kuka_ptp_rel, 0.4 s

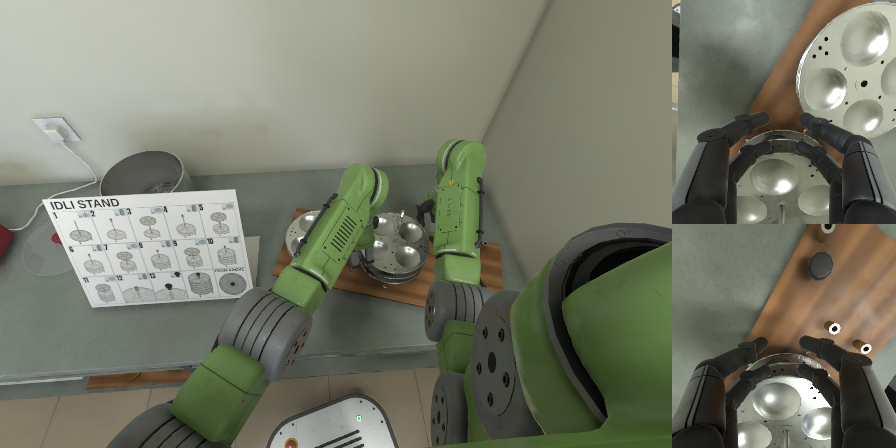R joints 29 -8 61 52 131 130 -78, 462 -422 105, 0 -4 -100, -100 -2 0, 34, tips 18 -25 147, 18 25 146, -18 24 147, -18 -24 146. L joints -47 24 44 25 139 117 9, 457 -193 105, 0 4 -100, 100 2 0, 32, tips 18 24 146, 18 -24 146, -18 -22 146, -18 22 146. Torso joints 768. Base. Camera 102 -26 803, 54 -18 -82, -32 -95 0

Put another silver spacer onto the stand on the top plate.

R: PTP_REL {A1 2.82, A2 -1.10, A3 4.76, A4 -0.17, A5 -2.55, A6 6.19, A7 -1.86}
R: GRIP(43.7)
R: SET_middle({middle_x 0.0, middle_y 1.6, middle_z -0.1})
R: SET_ring({ring_x 0.0, ring_y -1.4, ring_z 1.0})
L: PTP_REL {A1 2.22, A2 -6.52, A3 9.31, A4 2.26, A5 -4.46, A6 7.89, A7 -1.49}
L: GRIP(33.3)
L: SET_middle({middle_x 0.0, middle_y -2.2, middle_z 1.1})
L: SET_ring({ring_x 0.0, ring_y 2.1, ring_z 1.1})
